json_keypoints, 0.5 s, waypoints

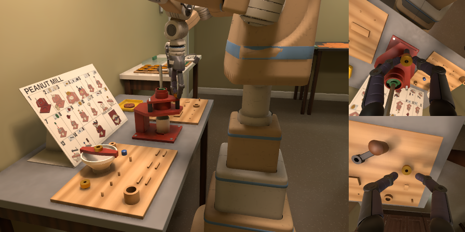R 409 -371 66, 0 0 -100, 10 -100 0, 38, tips 0 -28 146, 0 27 147. L 297 13 181, 0 0 -100, -52 85 0, 22, tips 0 19 146, 0 -20 146. Base. Camera 64 969 478, 23 -90 -37, -97 -24 -2
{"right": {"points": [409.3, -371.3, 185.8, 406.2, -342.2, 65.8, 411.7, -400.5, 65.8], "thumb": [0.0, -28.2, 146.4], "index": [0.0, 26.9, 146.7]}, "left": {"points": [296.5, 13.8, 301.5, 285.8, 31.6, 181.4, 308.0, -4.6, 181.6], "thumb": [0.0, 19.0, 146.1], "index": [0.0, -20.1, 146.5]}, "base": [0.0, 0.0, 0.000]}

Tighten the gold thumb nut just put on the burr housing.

{"right": {"points": [409.3, -371.4, 185.8, 406.1, -342.2, 65.8, 411.7, -400.8, 65.8], "thumb": [0.0, -28.4, 146.5], "index": [0.0, 27.2, 146.8]}, "left": {"points": [296.4, 13.1, 301.9, 303.2, 23.7, 181.9, 289.4, 1.9, 182.0], "thumb": [0.0, 4.3, 140.8], "index": [0.0, 1.6, 138.2]}}
